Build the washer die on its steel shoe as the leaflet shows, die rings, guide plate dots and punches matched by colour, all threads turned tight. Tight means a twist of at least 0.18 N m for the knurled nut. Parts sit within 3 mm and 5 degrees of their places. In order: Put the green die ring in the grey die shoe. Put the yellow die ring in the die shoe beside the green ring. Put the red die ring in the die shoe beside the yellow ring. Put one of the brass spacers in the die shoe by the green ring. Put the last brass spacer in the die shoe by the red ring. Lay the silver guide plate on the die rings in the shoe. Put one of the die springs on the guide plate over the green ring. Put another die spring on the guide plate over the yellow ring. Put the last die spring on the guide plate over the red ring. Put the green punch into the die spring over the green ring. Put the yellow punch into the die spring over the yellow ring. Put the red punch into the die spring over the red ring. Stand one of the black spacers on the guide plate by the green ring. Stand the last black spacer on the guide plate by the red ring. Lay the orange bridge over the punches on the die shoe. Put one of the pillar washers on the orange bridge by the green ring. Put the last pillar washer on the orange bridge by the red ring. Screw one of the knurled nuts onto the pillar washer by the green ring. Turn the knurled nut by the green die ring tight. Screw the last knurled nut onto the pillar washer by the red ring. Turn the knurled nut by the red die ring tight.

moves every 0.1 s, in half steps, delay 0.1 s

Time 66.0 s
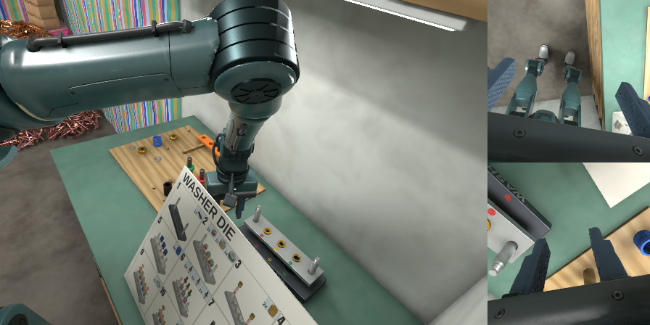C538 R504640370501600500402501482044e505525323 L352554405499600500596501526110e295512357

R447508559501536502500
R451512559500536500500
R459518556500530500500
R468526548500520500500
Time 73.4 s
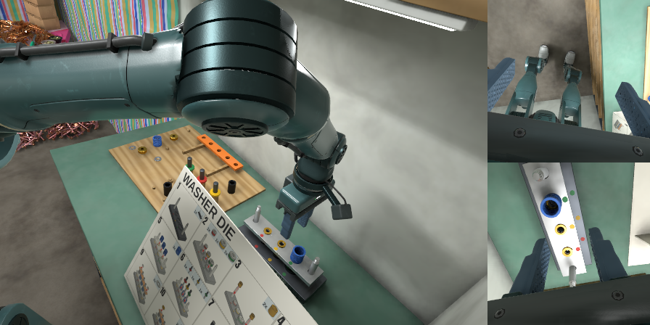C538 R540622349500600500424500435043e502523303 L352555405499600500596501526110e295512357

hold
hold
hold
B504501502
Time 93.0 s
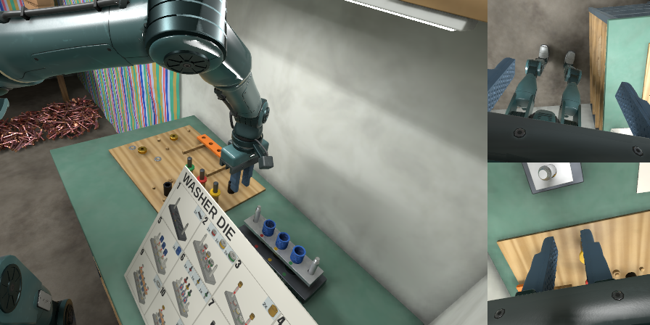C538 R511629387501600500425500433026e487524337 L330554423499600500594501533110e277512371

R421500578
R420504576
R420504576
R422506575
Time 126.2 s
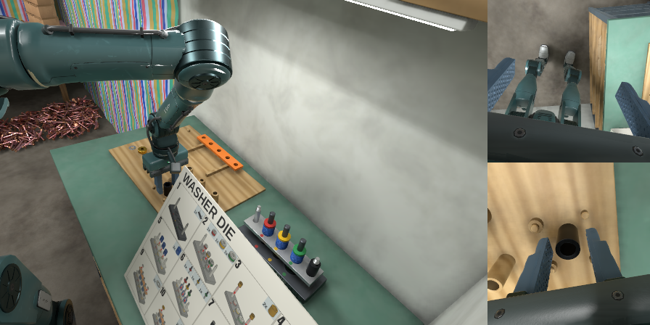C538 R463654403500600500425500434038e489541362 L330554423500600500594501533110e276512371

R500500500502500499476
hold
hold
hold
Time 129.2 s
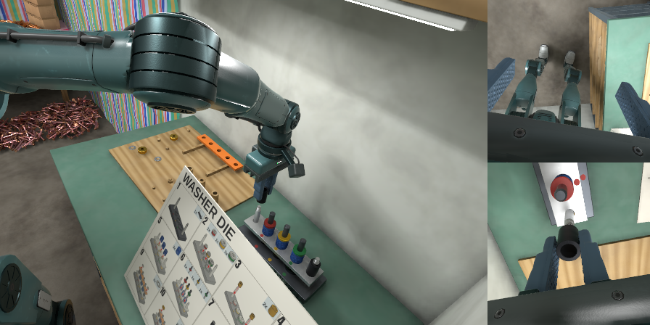C538 R526624375500600500425500433023e486531323 L330554423500600500594501533110e276512371

R498534501
R500526500
R500524500
R500526500
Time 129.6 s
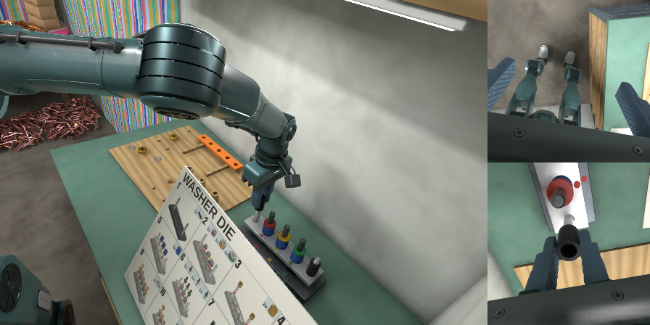C538 R526631375500600500425500433023e487534325 L330554423500600500594501533110e276512371

R500536500
R500544500
R500542500e507528514
R500534500
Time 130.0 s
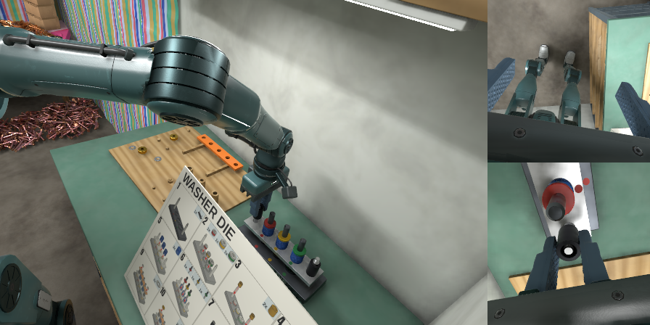C538 R526639375500600500425500433023e489537328 L330554423500600500594501533110e276512371

R500520500
hold
hold
hold
R500502500500500500511
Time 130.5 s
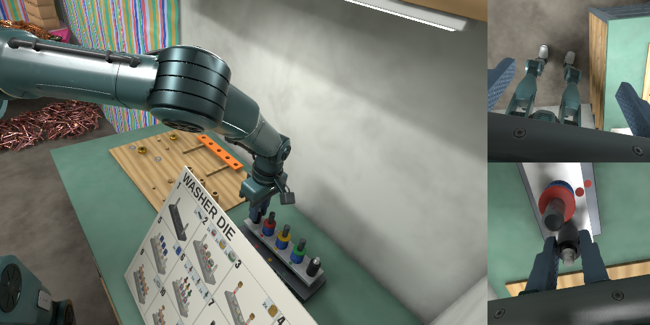C538 R526643375500600500425500433023e489540330 L330554423500600500594501533110e276512371

hold
hold
hold
R499482503
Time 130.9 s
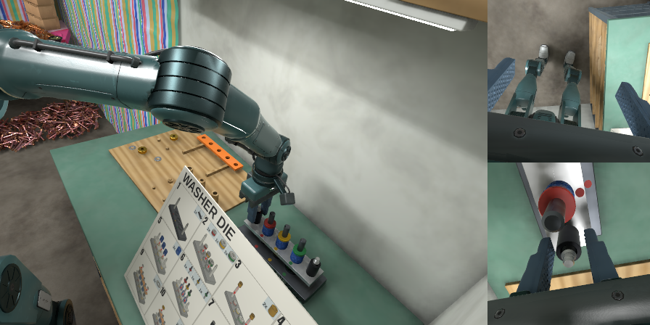C538 R526643375500600500425500433034e489540330 L330554423500600499594501533110e276512371

R496452506
R480436522
R455442549e496468501
R433460569e499474515
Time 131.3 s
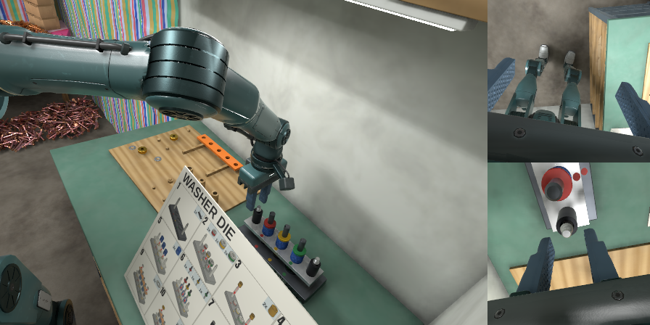C538 R524635377501600500425500433034e488535328 L330554423499600500594501533110e277512371

R421474573501502502500e502482525
R414484570501502502518e503490528
R411488568
R411494568500500500500
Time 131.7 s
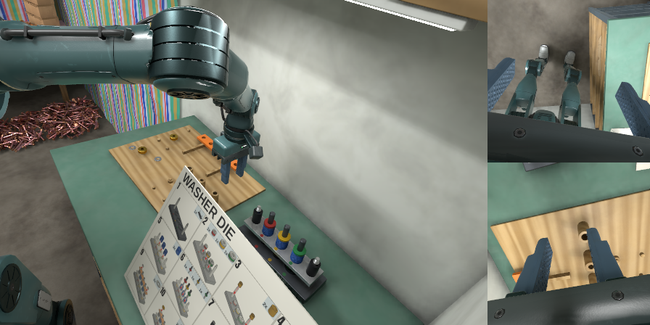C538 R505628394500600500425500434043e488531332 L330555423499600500594501533110e277512371

R414498570
R417500573
R421498580e506530561
R435502588
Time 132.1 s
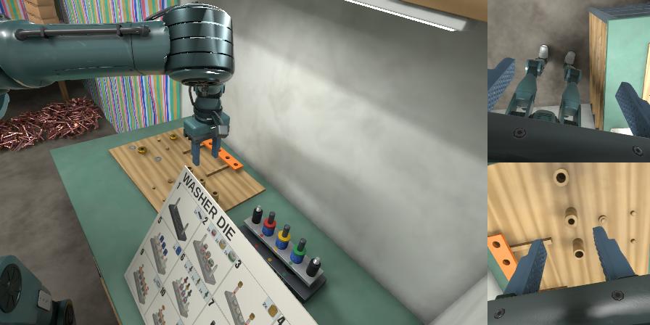C538 R486627409500600500425500434052e490532344 L330554423499600500594501533110e277512371

R451506599
R474514604500502500500
R496520605
R518528602
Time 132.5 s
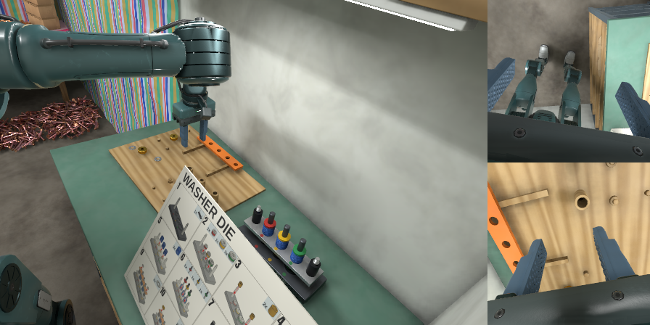C538 R478629428500600500424500434052e489541361 L330554423499600500594501533110e276512371

R535534598
R545540588
R549544576
R549546564
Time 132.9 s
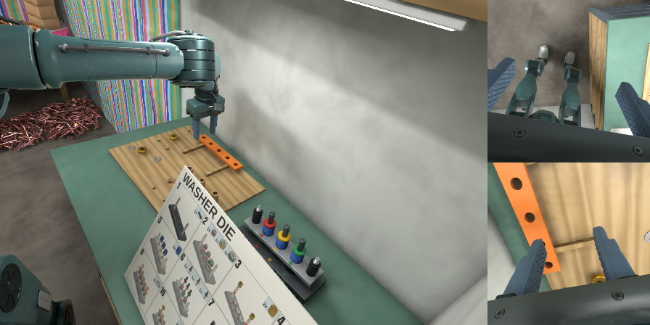C538 R484636449500600500424499435052e482551381 L330554423499600500594501533110e276512371

R539552546
R529552530
R518532515
hold
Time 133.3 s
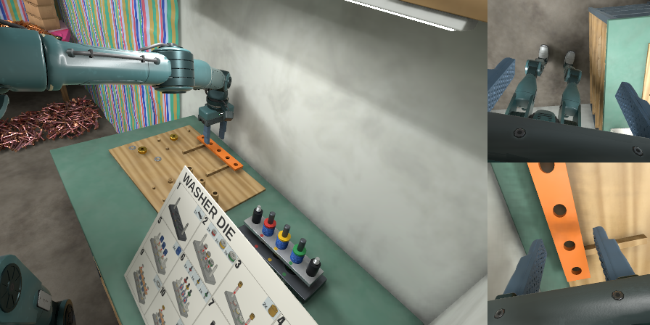C538 R492647460500600500424499435052e471561395 L330554423499600500594501533110e276512371

hold
hold
hold
R500504500
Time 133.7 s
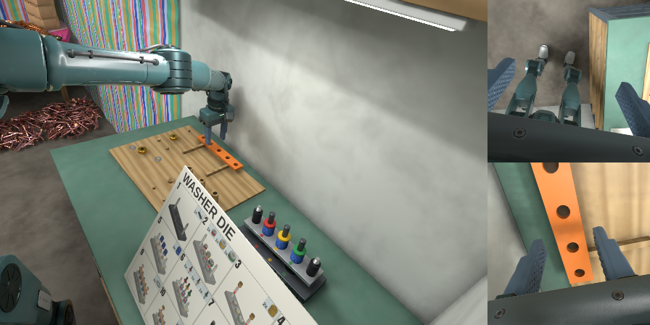C538 R492648460500600500424500435052e470562395 L330554423500600500594501533110e276512371

R502520499
R501538497
R501542497
R500532500
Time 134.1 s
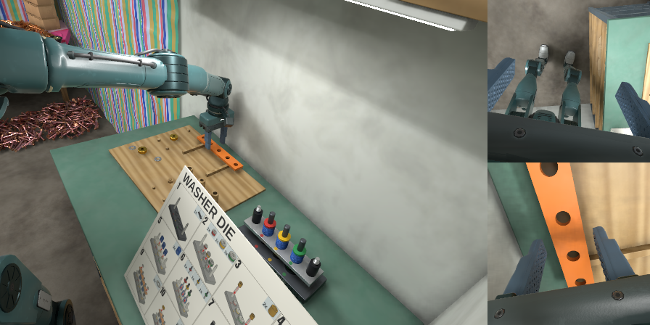C538 R493654460500600500424500435052e468565397 L330554423500600500594501533110e276512371

R500518500
hold
hold
R500500500500500500474
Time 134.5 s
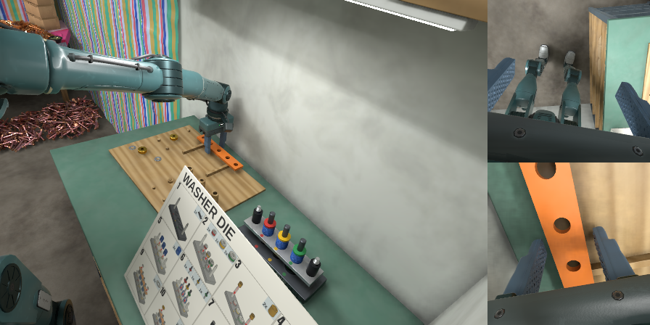C538 R493657460500600500424500435052e464569398 L330554423500600500594501533110e276512371

hold
hold
hold
hold
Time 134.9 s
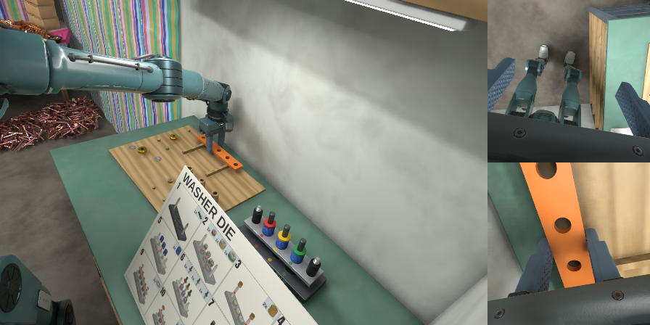C538 R493657460500600500424500435036e464569398 L330554423500600500594501533110e276512371

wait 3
R500474500
R501446496
R502420480
R498406463
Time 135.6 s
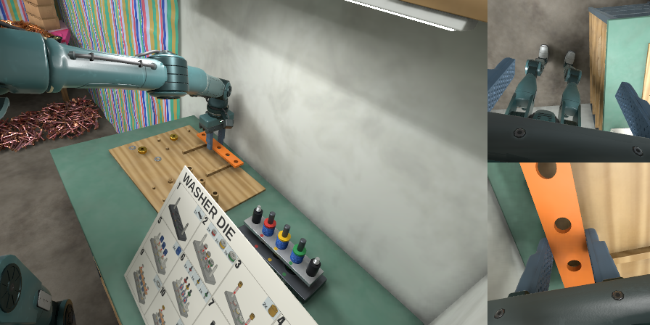C538 R493652460500600500424500434035e469564396 L330555423499600499594501533110e276512371

R497410442
R500422426
R504436414
R510448406498498501500
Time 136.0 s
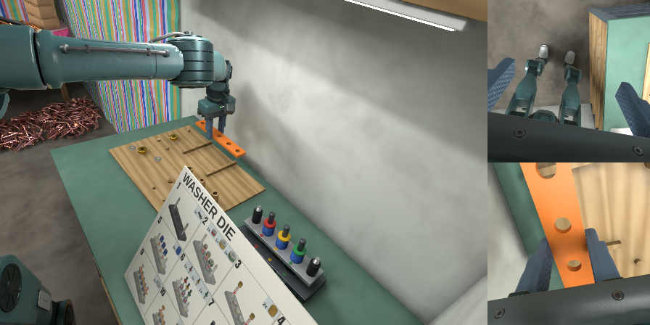C538 R492634448500600501424501435035e483550379 L330554423500600499594501533110e276512371

R517462401e529458406
R525474399
R531486399
R537494399
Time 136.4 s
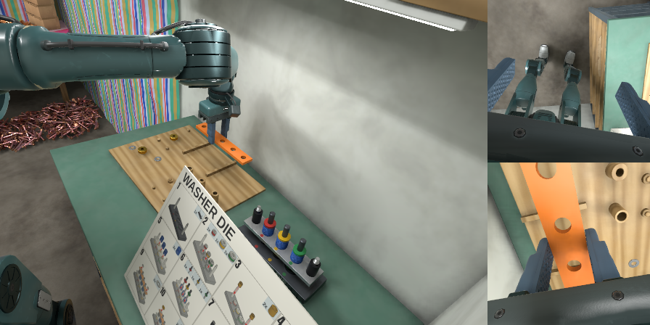C538 R496626427500600501425500434035e489540359 L330555423500600499594501533110e277512371

R540498402
R545498402e497476429
R547496404e494484428
R550496405
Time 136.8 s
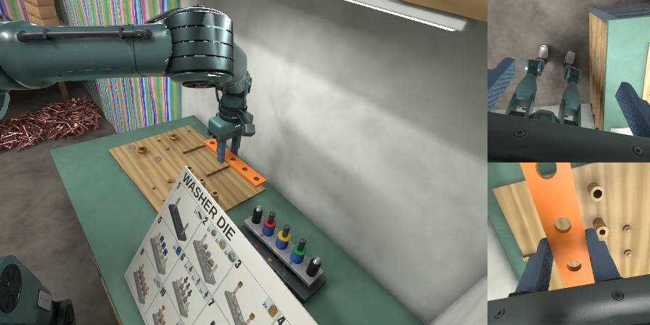C538 R505625406500600500425500434035e490532342 L330554423500600499594501533110e277512371

R552498406
R553498408
R551498409
R551496407e486502446
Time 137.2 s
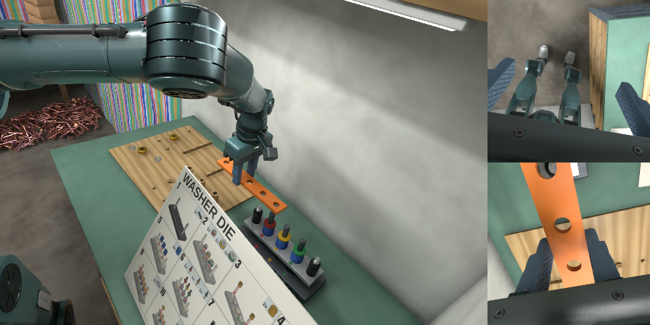C538 R516625385500600500425500434035e487529329 L330555423499600499594501533110e276512371

R550496405e483506444
R549498407e484506453
R541498421e488508464
R529498437
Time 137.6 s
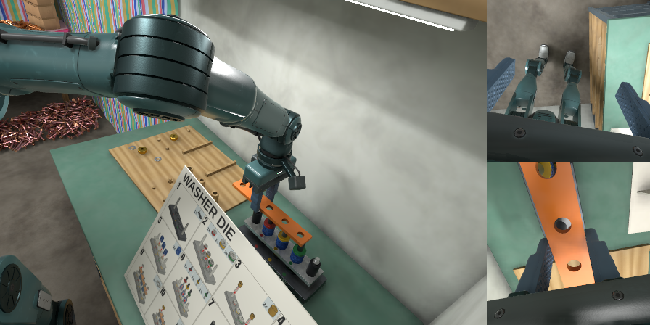C538 R527625365500600500425500434035e484531317 L330554423500600499594501533110e276512371

R515496463
hold
hold
hold
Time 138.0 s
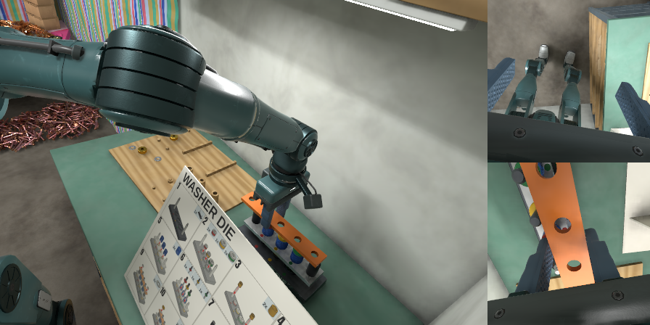C538 R531625356500600500425500434035e483532313 L330554423500600500594501533110e277512371

hold
R500498500
R509502508
R524508521
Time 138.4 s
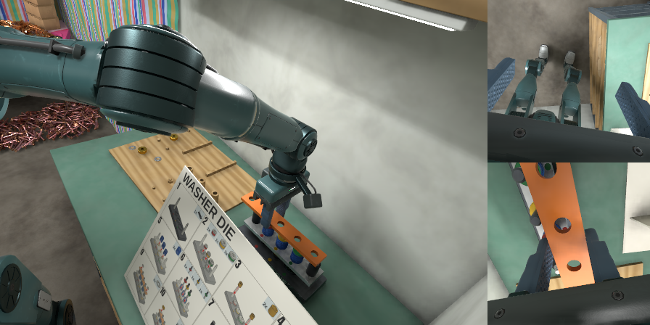C538 R531625356500600500425500434035e483532313 L330554423499600500594501533110e277512371

R531514528
R527520523
R515524514
R506524504
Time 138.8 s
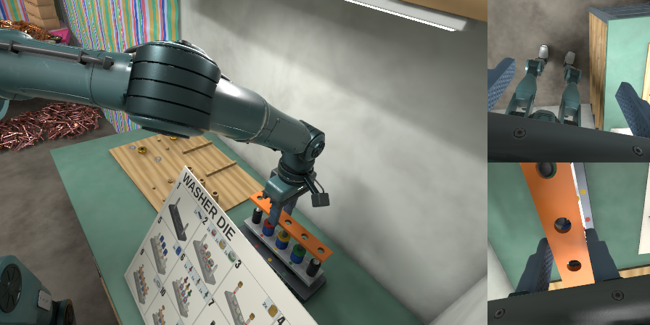C538 R537630362500600500425500434035e486536320 L330554423499600499594501533110e277512371

R502524499
R500528500
R499530498
R500524500
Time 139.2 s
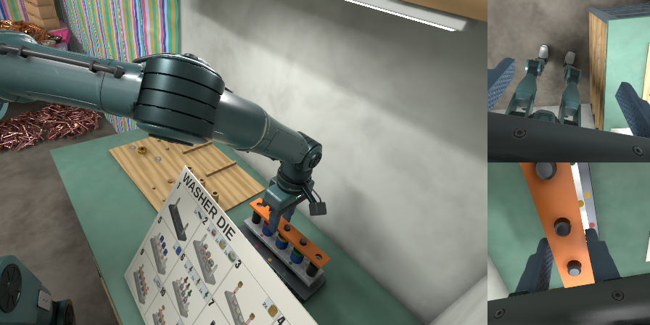C538 R537635362500600500425500434035e487540322 L330554423499600500594501533110e277512371

R498514501
R500506500
hold
hold
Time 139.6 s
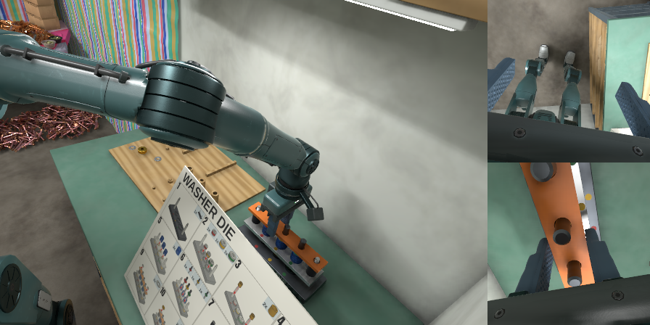C538 R537639362500600500425500434035e488543323 L330554423500600500594501533110e277512371

hold
R499502498500500500510
hold
hold
hold
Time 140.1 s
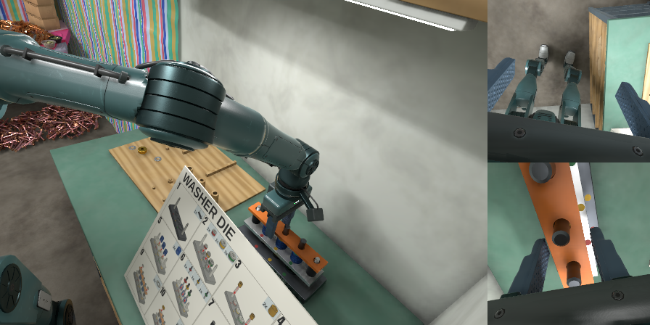C538 R537639362500600500425500434045e488543323 L330555423500600500594501533110e277512371

R497488503
R494470506
R482458517
R464456531e495468491
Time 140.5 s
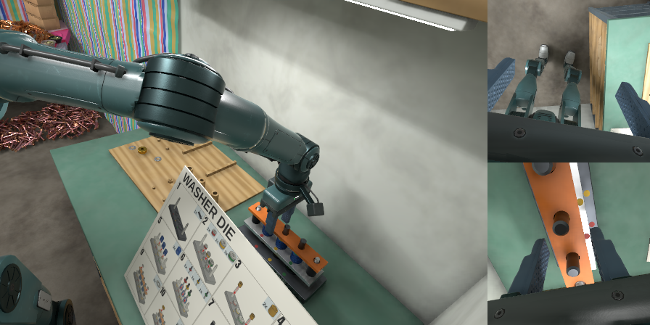C538 R536635363500600500425500434045e487540323 L330554423499600500594501533110e277512371

R447464548
R432476561
R424486568500500500492
R421494571
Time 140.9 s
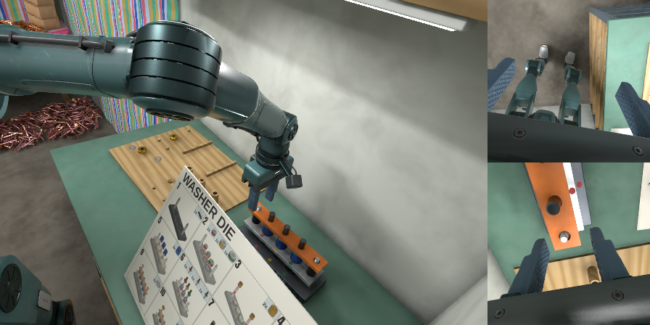C538 R526629372500600500425500434045e486533323 L330554423499600500594501533110e277512371

R421498571e507490532
R421500571e508498535
R420500569e508500542
R418500570e509506544
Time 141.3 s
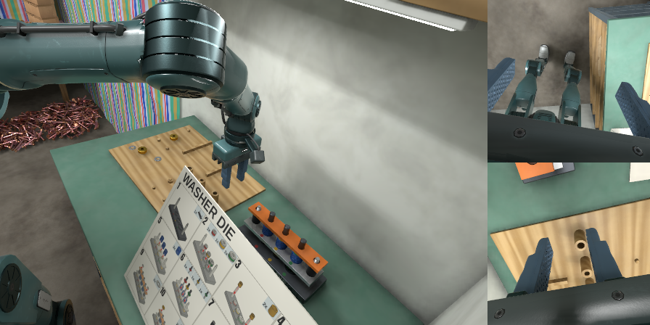C538 R508628387500600500425500434037e488529330 L330554423499600500594501533110e277512371

R421500571
R421500571
R421500571
R421500571
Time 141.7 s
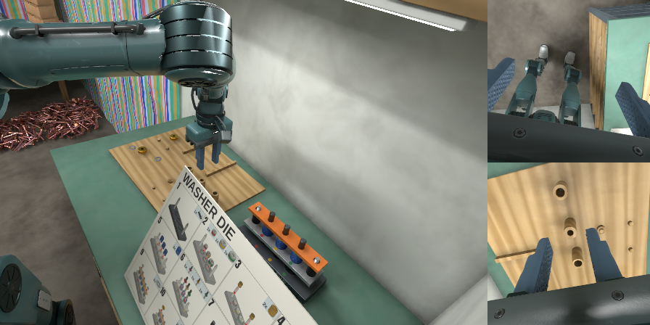C538 R488628405500600500425500434037e489531340 L330554423499600500594501533110e277512371

R421502571
R420504569
R420508569
R422516569
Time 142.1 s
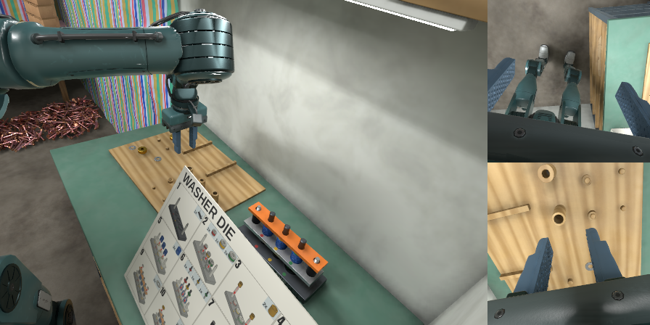C538 R473628418500600500425500434037e490536355 L330554423499600500594501533110e277512371

R426528568
R427540565
R433556559
R443570551
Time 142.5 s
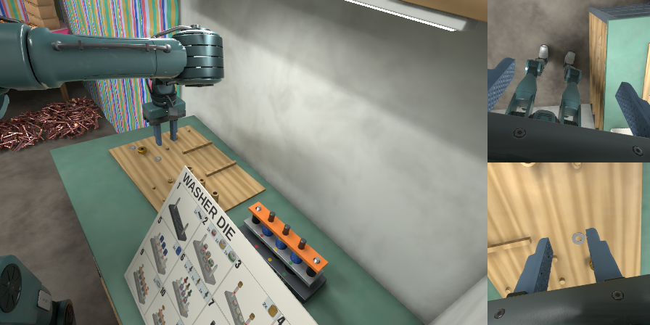C538 R456634433500600500425500434037e486546372 L330554423499600500594501533110e277512371

R458574538
R475570521
R489550510
R497522503e492502513
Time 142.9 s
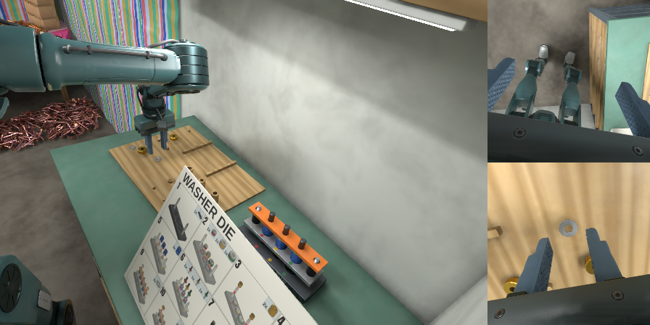C538 R447650441500600500425500434037e479556385 L330555423499600500594501533110e276512371

Re498496505
hold
R501500497500498500500
hold
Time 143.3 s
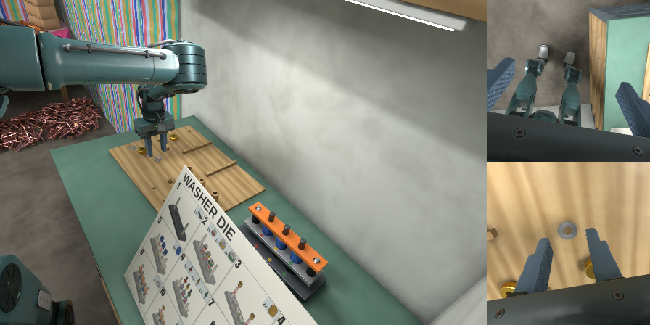C538 R446653441500600500425500434037e478556387 L330554423500600500594501533110e276512371

hold
R502516499
R502532499
R500534500
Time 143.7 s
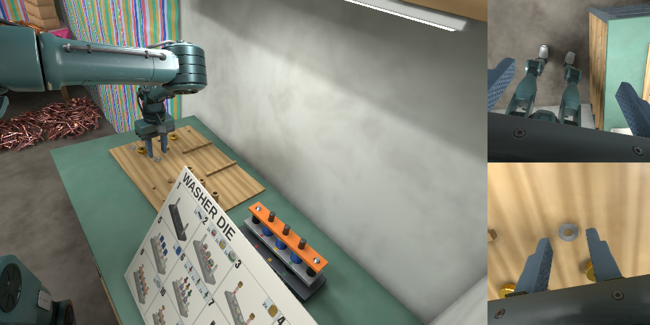C538 R447654441500600500425500433037e478557387 L330554423500600500594501533110e276512371

R500526500
R502516499
hold
R500504500500500500476
